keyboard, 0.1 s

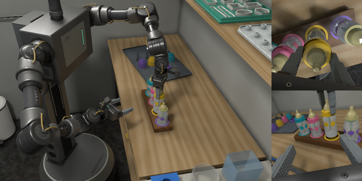R -55 892 1048, 72 20 67, 68 0 -73, 88. L 133 893 1148, 1 100 0, -37 0 -93, 52. Base. Camera 1855, 0 61 80, 100 -1 0

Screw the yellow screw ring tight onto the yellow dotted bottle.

L> f7 x8
